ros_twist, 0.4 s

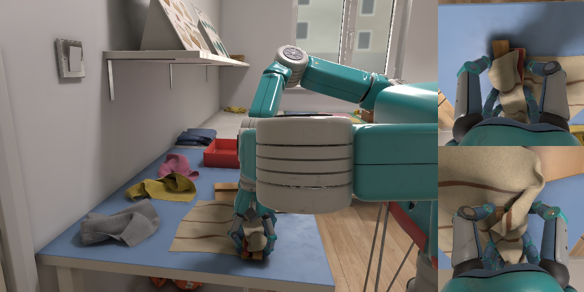R 432 -27 17, 0 0 -100, -71 71 0, 64, tips 0 -41 123, 39 0 122, 0 36 123, -39 0 123. L 429 79 13, 0 0 -100, 71 71 0, 59, tips 0 36 123, 37 0 123, 0 -37 123, -38 0 123. Base. Camera 398 663 371, 17 -95 -24, -98 -18 0

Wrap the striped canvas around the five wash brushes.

right_twist: {linear: {x: -0.006, y: 0.024, z: 0.003}, angular: {x: 0.00, y: 0.00, z: 0.00}}
right_gripper: {position: 0.043}
right_thumb: {thumb_x: 0.000, thumb_y: 0.008, thumb_z: -0.001}
right_index: {index_x: -0.012, index_y: 0.000, index_z: -0.002}
right_middle: {middle_x: 0.000, middle_y: -0.009, middle_z: -0.001}
right_ring: {ring_x: 0.009, ring_y: 0.000, ring_z: -0.001}
left_twist: {linear: {x: -0.005, y: 0.023, z: 0.002}, angular: {x: 0.00, y: 0.00, z: 0.00}}
left_gripper: {position: 0.044}
left_thumb: {thumb_x: 0.000, thumb_y: 0.000, thumb_z: 0.000}
left_index: {index_x: 0.000, index_y: 0.000, index_z: 0.000}
left_middle: {middle_x: 0.000, middle_y: 0.000, middle_z: 0.000}
left_ring: {ring_x: 0.000, ring_y: 0.000, ring_z: 0.000}
cmd_vel: {linear: {x: 0.000, y: 0.000}, angular: {z: 0.000}}
